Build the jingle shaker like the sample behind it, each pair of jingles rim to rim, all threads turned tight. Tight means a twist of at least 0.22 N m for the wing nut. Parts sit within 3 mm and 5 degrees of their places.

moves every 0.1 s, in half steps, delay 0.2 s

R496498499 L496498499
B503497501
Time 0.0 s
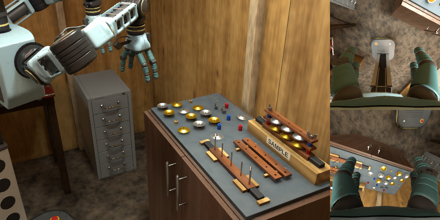C529 R479622539500600500430500571112t519434631i519566631m481566631r481434631e444579472 L430626617500600500570500429111t519566631i519434631m481434631r481566631e364583653

B509490505
B518481510
B527473515
L510504501 B534466519
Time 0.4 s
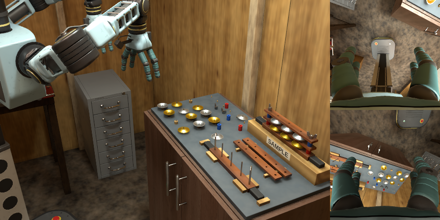C529 R483621541500600500429500570112t519434631i519566631m481566631r481434631e451579473 L433625617500600500571500430111t519566631i519434631m481434631r481566631e368583653

B539460522
B543457523
B544456524
B543457524
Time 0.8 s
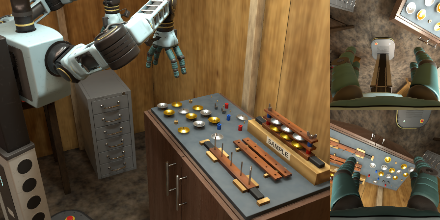C529 R505622548500600500425500566112t519434631i519566631m481566631r481434631e471579478 L451626622500600500575500434111t519566631i519434631m481434631r481566631e380583653

B540460522
B535466519
B528472516
B520480511
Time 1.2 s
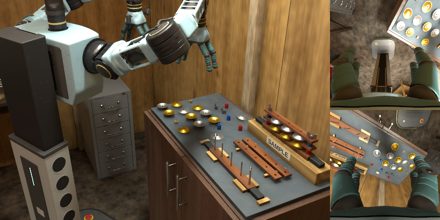C529 R531622559499600500421500561112t519434631i519566631m481566631r481434631e502579487 L473626629499600500579500439111t519566631i519434631m481434631r481566631e399583656

R490496497 B511488506
hold
hold
hold
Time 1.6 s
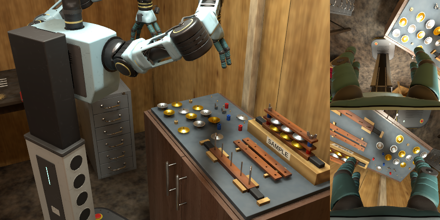C529 R542622564499600500419500558112t519434631i519566631m481566631r481434631e518579492 L481626633499600500581500442111t519566631i519434631m481434631r481566631e408582658

hold
hold
hold
hold
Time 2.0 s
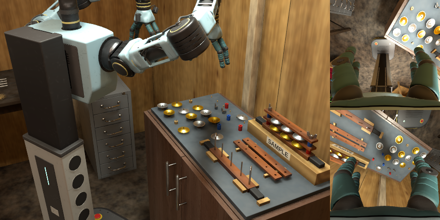C529 R540622564500600500419500558112t519434631i519566631m481566631r481434631e518579492 L480625632500600500581500442111t519566631i519434631m481434631r481566631e408582657

hold
R494498498
R501500498
R510506494502496501500
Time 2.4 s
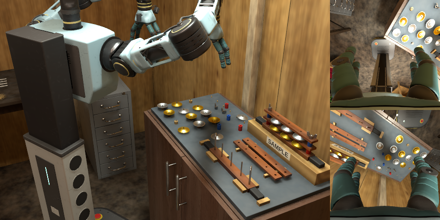C529 R541622564500600500419500558112t519434631i519566631m481566631r481434631e518579492 L480626632500600500581500442111t519566631i519434631m481434631r481566631e409583657

R521516489506490502500
R533528484509482504500e510544484
R542540482511474505500e517562484
R547554485511466505500e521572489
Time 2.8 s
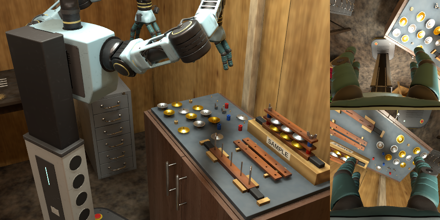C529 R544625563498600503416497554112t519434631i519566631m481566631r481434631e518583490 L480626632500600500581500442111t519566631i519434631m481434631r481566631e409583657

R549568496512456503500e527578499
R546578508510446501500e531582508
R538584522507438498500e536576522
R533582533502432494500e539564533
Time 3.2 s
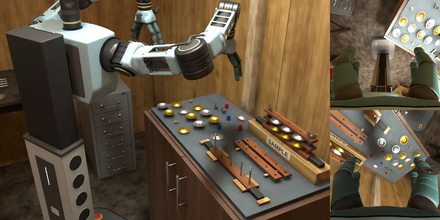C529 R552634561494599509407491535112t519434631i519566631m481566631r481434631e521592489 L480625632500600500581500442111t519566631i519434631m481434631r481566631e409583657

R526574542498430491500e540550544
R523562545495432488500e537538549
R520550542493438486500e532528550
R518536536491446485500e526518544
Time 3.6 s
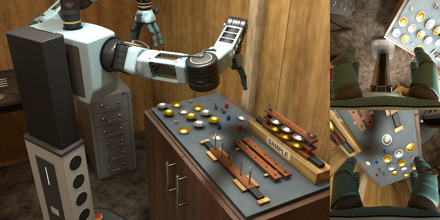C529 R559649567492599508400493495112t519434631i519566631m481566631r481434631e528604494 L480626632500600500581500442111t519566631i519434631m481434631r481566631e409583657

R514524526493456488500e522514535
R508514519494470490500e514500526 Le503500497
R504506509498484493500
hold
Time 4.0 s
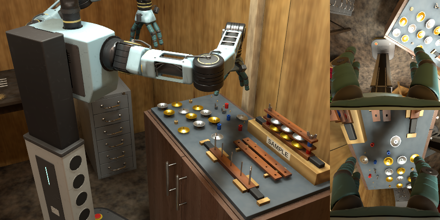C529 R562655573498600501407498463112t519434631i519566631m481566631r481434631e532608502 L480626632500600500581500442111t519566631i519434631m481434631r481566631e409582657

R498498499499498498500
hold
hold
hold
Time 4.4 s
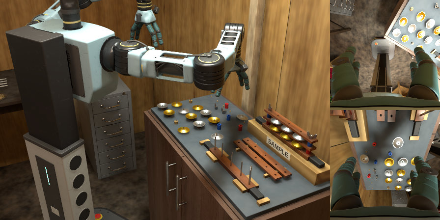C529 R563656573500600500409500459112t519434631i519566631m481566631r481434631e533608503 L480626632500600500581500442111t519566631i519434631m481434631r481566631e408582657

hold
R494496498
hold
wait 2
R498502501t500501500i500499500m500499500r500501500 L491500502
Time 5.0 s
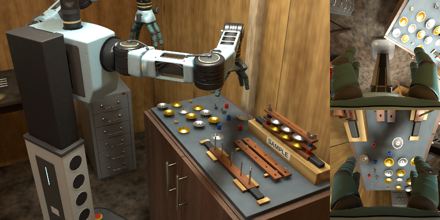C529 R563656573500600500409500459112t519434631i519566631m481566631r481434631e533608503 L480626632500600500581500442111t519566631i519434631m481434631r481566631e409582657

R505514503t500512500i500488500m500488500r500512500 L459500516
R516534508 L417500532
R531568516t500511500i500489500m500489500r500511500 L376498548
R543598524t500511499i500490499m500490499r500510499 L352498560
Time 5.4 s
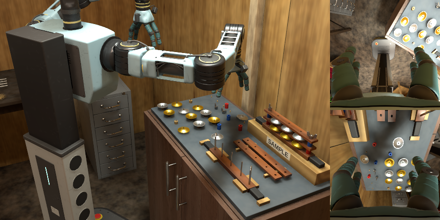C529 R564657574500600500409500459103t519441632i519560632m481560632r481440632e533608503 L477626634500600500581500442111t519566631i519434631m481434631r481566631e407582658

R546622522500500500500t500511500i500489500m500489500r500511500 L341500564
R539628516t500511500i500489500m500489500r500511500 L341500564
R524608510t500512500i500489500m500489500r500511500 L353500557
R512578503t500512500i500489500m500489500r500511500 L374500548
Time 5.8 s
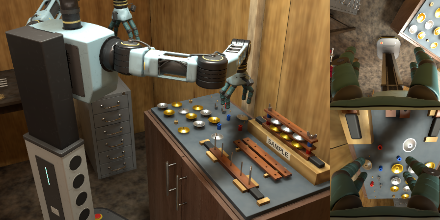C529 R571675578499600499409499459077t519455631i519547631m481547631r481453631e536611509 L452626644501600500581499442111t519566631i519434631m481434631r481566631e383585667

R502542501t500512500i500489500m500489500r500511500 L416500530
Rt500512500i500489500m500489500r500511500
Rt500512500i500488500m500488500r500512500 L487498503
Rt500505500i500488500m500488500r500512500
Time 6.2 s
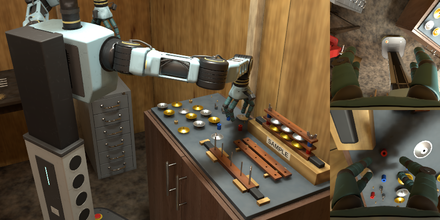C529 R573688579499600499409499459050t519469631i519535631m481535631r481465631e537615514 L432626652501600500581499442111t519566631i519434631m481434631r481566631e360591667

Rt500505500i500494500m500494500r500506500
Rt500502500i500494500m500494500r500506500 L496500499
Rt500508498i500490497m500490497r500510497
Rt500501499i500498499m500498499r500502499
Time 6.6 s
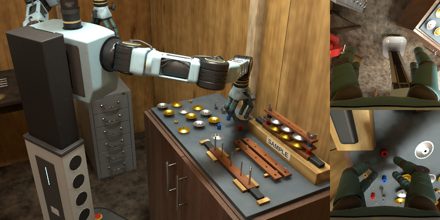C529 R574689579500600500409499459030t519478631i519524632m481524632r481476632e537615514 L432626652500600500581500442111t519566631i519434631m481434631r481566631e359591667

Rt500499500
Ri500503501m500503501r500497501
hold
hold
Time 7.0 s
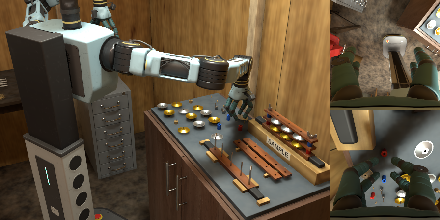C529 R574689579500600500409500459026t519479631i519521631m481521631r481479631e537615514 L431626652500600500581500442111t519566631i519434631m481434631r481566631e359591667

R498506499
R499518498
R499536498e503502511
R499546498 Le501494498
R498542499
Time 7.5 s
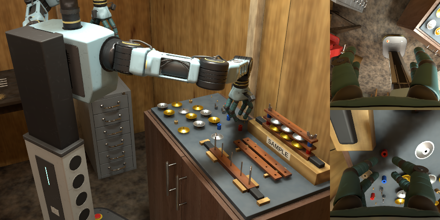C529 R574691579500600500409500459026t519479631i519522631m481522631r481478631e537615515 L431626652500600500581500442111t519566631i519434631m481434631r481566631e359591667

R498530499
R498516499
hold
hold
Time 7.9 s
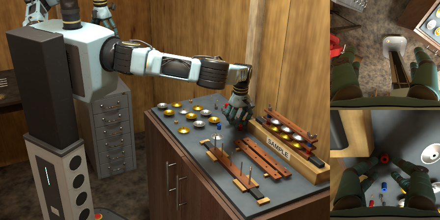C529 R574697579499600500409499459026t519479631i519522631m481522631r481478631e538616516 L431626652500600500581500442111t519566631i519434631m481434631r481566631e359590667

hold
hold
hold
R499500498
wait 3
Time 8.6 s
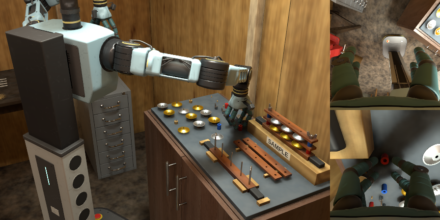C529 R574699578500600500409500459026t519479631i519522631m481522631r481478631e538616517 L431626652500600500581500442111t519566631i519434631m481434631r481566631e359590667

Rt500505500i500495500m500495500r500505500
hold
Rt500505500i500495500m500495500r500505500
Rt500505500i500495500m500495500r500505500
Rt500505500i500495500m500495500r500505500
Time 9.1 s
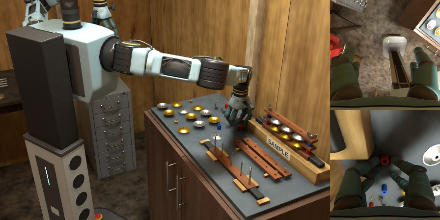C529 R574699578500600500409500459019t519483631i519518631m481518631r481482631e538616517 L431626652500600500581500442111t519566631i519434631m481434631r481566631e359590667

Rt500505500i500495500m500495500r500505500
Rt500499500i500499500m500495500r500505500
Rt500499500m500495500r500505500
Ri500500499m500495500r500505500
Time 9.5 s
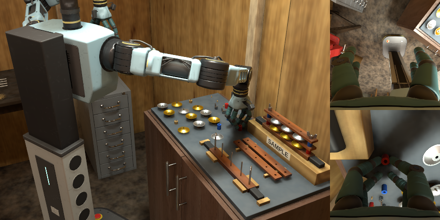C529 R574698578500600500409500459012t519487631i519515632m481513631r481487631e538616517 L431626652500600500581500442111t519566631i519434631m481434631r481566631e359590667

Rm500495500r500505500
Rm500495500r500505500
R498498499t500505498i500492497m500495497r500505497
Rt500509496i500486495m500490494r500510494
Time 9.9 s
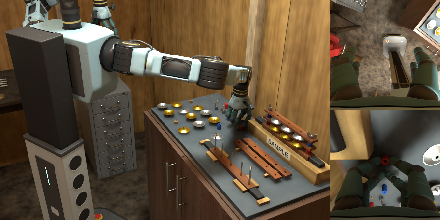C529 R574699578500600500409500459014t519485631i519515631m481507631r481493631e538616517 L431626652500600500581500442111t519566631i519434631m481434631r481566631e359590667

Rt500512495i500482493m500486491r500514491
R498496499m500486493r500514493
R498482499t500510496
R498464499
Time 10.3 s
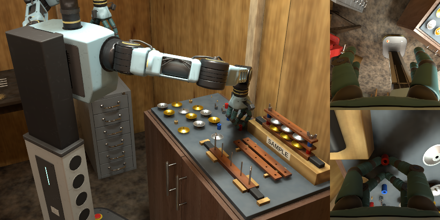C529 R574698578500600500409500459010t519487630i519513630m481506630r481494630e538616517 L431626652500600500581500442111t519566631i519434631m481434631r481566631e359590667

R495434495
R487412486
R470400465
R450404439500500500500
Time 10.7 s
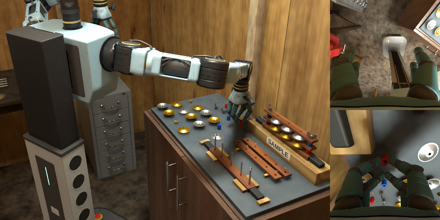C529 R574691578500600500409500459009t519487630i519513631m481506630r481494630e537615515 L432626652500600500581500442111t519566631i519434631m481434631r481566631e359590667

R430426413
R417452398
R412470388
R410476387e412482394
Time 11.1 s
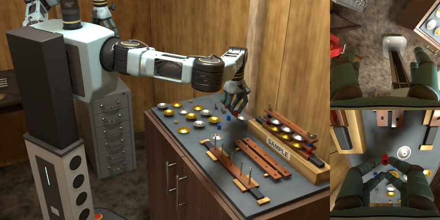C529 R565676567501600500409501459009t519487630i519513631m481506630r481494630e532610501 L431626652500600500581500442111t519566631i519434631m481434631r481566631e359590667

R411480392
R415484399
R435498425
R459512452
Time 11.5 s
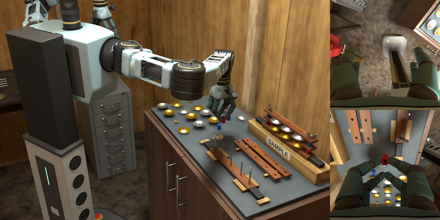C529 R550672548501600500409501459009t519487630i519513631m481506630r481494630e517606482 L431626652500600500581500442111t519566631i519434631m481434631r481566631e359591667

R479514476
hold
hold
hold
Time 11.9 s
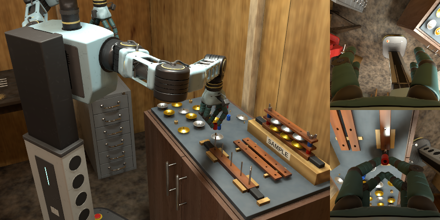C529 R543673539500600500409500459009t519487630i519513631m481506630r481494630e505603474 L431626652500600500581500442111t519566631i519434631m481434631r481566631e359591667

hold
hold
R499502498
R499504496
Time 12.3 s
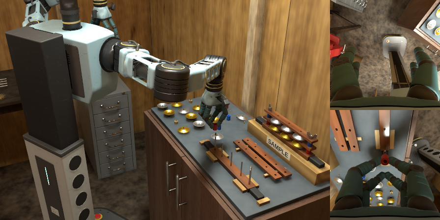C529 R543673539500600500409500459009t519487630i519513631m481506630r481494630e505603474 L431626652500600500581500442111t519566631i519434631m481434631r481566631e359591667

R502504492
R503504490
R500506492
R500508494
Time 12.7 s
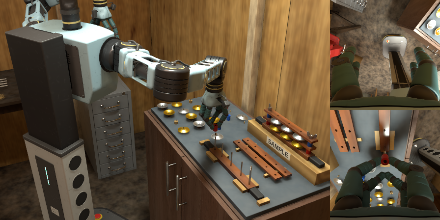C529 R543674538500600500409500459009t519487630i519513631m481506630r481494630e505603474 L431626652500600500581500442111t519566631i519434631m481434631r481566631e359591667

R499510498
R498510499e501506498
R498510499
R498508499
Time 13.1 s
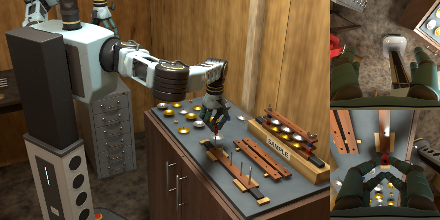C529 R543676538500600500409500459009t519487630i519513631m481506630r481494630e505603474 L431626652500600500581500442111t519566631i519434631m481434631r481566631e359591667

hold
hold
hold
R496514499
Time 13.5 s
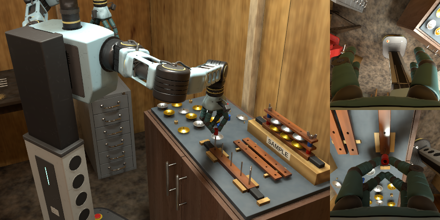C529 R543677538500600500409500459009t519487630i519513631m481506630r481494630e505604474 L431626652500600500581500442111t519566631i519434631m481434631r481566631e359590667

R498528499
R498546499
R498554499
R498560499
R496558499
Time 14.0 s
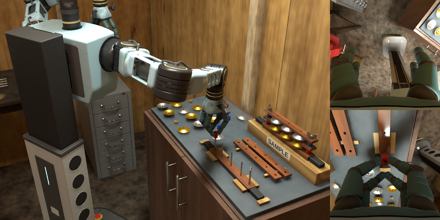C529 R544683538500600500409500459009t519487630i519513631m481506630r481494630e508604475 L431626652500600500581500442111t519566631i519434631m481434631r481566631e359590667

R497546497e513512507
R496532499e511510507
R498516499
hold
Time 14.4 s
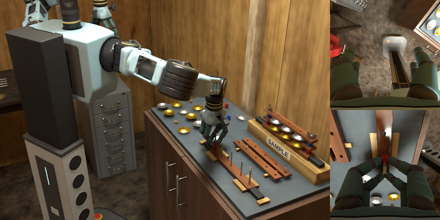C529 R543693538500600500409499459009t519487630i519513631m481506630r481494630e511605477 L431626652500600500581500442111t519566631i519434631m481434631r481566631e359591667

hold
hold
Rt500507498i500487495m500490495r500510495
Rt500502499i500496498m500497498r500503498
Rt500499500i500501500m500501500r500499500
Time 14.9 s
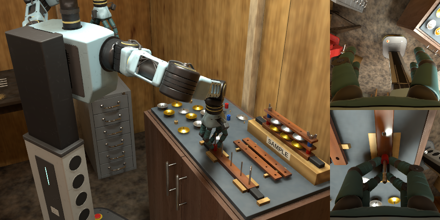C529 R543694538500600500409500459009t519487630i519513631m481506630r481494630e511605477 L431626652500600500581500442111t519566631i519434631m481434631r481566631e359590667

Rt500497500i500503500m500503500r500497500
Rt500495500i500505500m500505500r500495500
Rt500492500i500508500m500511500r500489500
Rt500495500i500505500m500511501r500489501
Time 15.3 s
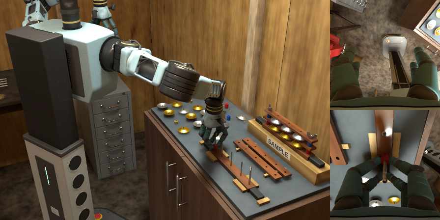C529 R543694538500600500409500459013t519485631i519515631m481507630r481493630e511605477 L431626652500600500581500442111t519566631i519434631m481434631r481566631e359590667

Rt500499500i500502500
R498496499t500501500
R498482499
R498460499
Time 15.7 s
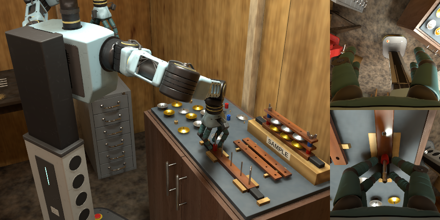C529 R543694538500600500409500459025t519480631i519521631m481518631r481482631e511605477 L431626652500600500581500442111t519566631i519434631m481434631r481566631e359590667

R498424499m500501500r500499500
R501396504500498500500
R511402538500494500500
R523428576500488500500e556520538
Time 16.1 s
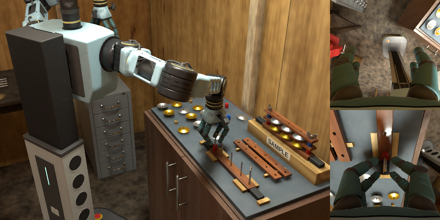C529 R544685538500600500409500459024t519480631i519520631m481519631r481481631e507603475 L432626652500600500581500442111t519566631i519434631m481434631r481566631e359590667

R537464613500480500500
R547490630500474500500
R546504638500470500500
R546508640501470498500
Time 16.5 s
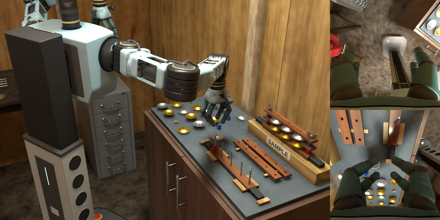C529 R548674552500600500413500452024t519480631i519520631m481520631r481480631e520607485 L431626652500600500581500442111t519566631i519434631m481434631r481566631e359590667

R544508640502470499500
R544508640502470499500
R544510640502470499500
R544510640501468498500
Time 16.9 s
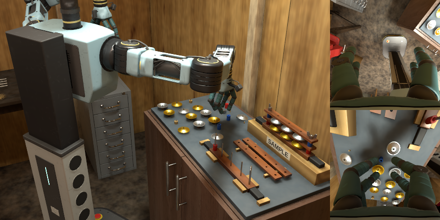C529 R558675576499600500423499436024t519480631i519520631m481520631r481480631e535610507 L431626652500600500581500442111t519566631i519434631m481434631r481566631e359590667

R546510640501470496500
R545512638503472497500
R541530627503480497500
R536548609
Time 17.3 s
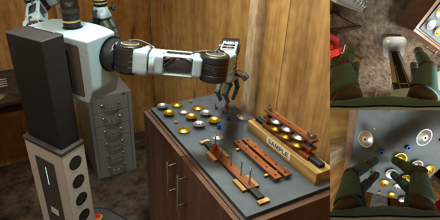C529 R565677598499600499435498424024t519480631i519520631m481520631r481480631e540613527 L432626652500600500581500442111t519566631i519434631m481434631r481566631e359590667

R522556572
R511552536
R505534512
hold
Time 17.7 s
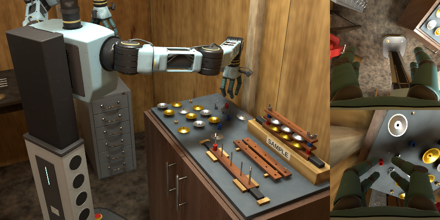C529 R572685619499600500442499419024t519480631i519520631m481520631r481480631e537619553 L431626653500600500581500442111t519566631i519434631m481434631r481566631e359590667

hold
hold
R499500498
hold
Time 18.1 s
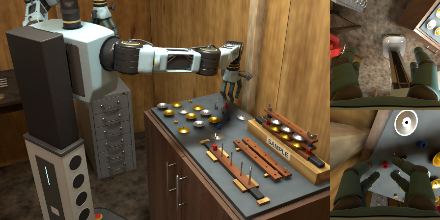C529 R573688620500600500442500419024t519480631i519520631m481520631r481480631e536620553 L431626652500600500581500442111t519566631i519434631m481434631r481566631e359590667

hold
hold
R497500495
hold
hold
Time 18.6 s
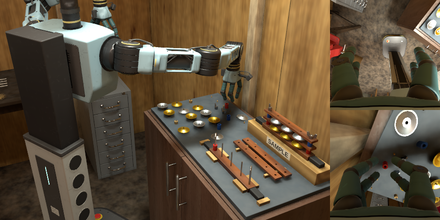C529 R573688620500600500441500419024t519480631i519520631m481520631r481480631e536620553 L431626652500600500581500442111t519566631i519434631m481434631r481566631e359590667

R498498499
hold
hold
R498510499t500502500i500497499m500496499r500504499
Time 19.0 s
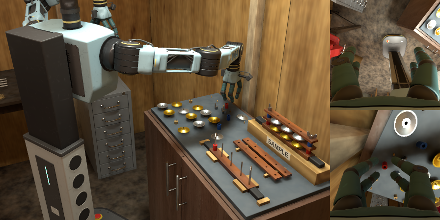C529 R573689620500600500441500419024t519480631i519520631m481520631r481480631e537620553 L431626652500600500581500442111t519566631i519434631m481434631r481566631e359590667

R499522498t500505498i500491497m500491497r500509497
R499536498t500502499i500497499m500496499r500504499
R499540498t500505499i500492498m500492498r500508498
R498538499t500498502i500503502m500504502r500496502
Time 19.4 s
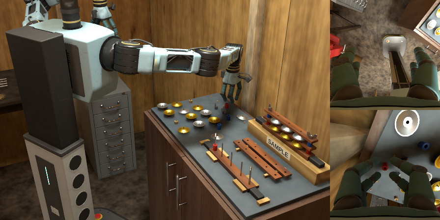C529 R573692620500600500441500419015t519484630i519515629m481514629r481486629e536621554 L431626652500600500581500442111t519566631i519434631m481434631r481566631e359590667

R498532499
Rt500497501i500505502
R499508498
hold
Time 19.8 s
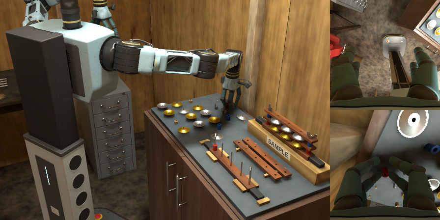C529 R573698620500600500441500419018t519482631i519517631m481516631r481484631e535623555 L431626653500600500581500442111t519566631i519434631m481434631r481566631e359590667

Rm500501500r500499500
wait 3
Rt500505500i500495500m500494500r500506500
hold
Rt500505500i500495500
Rt500505500i500495500m500494500r500506500
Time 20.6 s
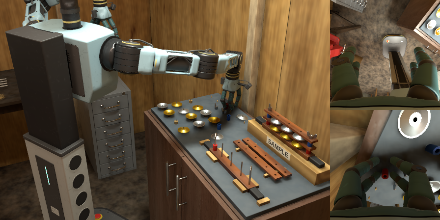C529 R573698620500600500441500419019t519483631i519518631m481518631r481482631e535624556 L431626652500600500581500442111t519566631i519434631m481434631r481566631e359590667

Rt500505500i500495500m500499499r500501499
Rt500505500i500495500m500500499r500500499
Rt500505500i500495500
Rt500505500i500495500
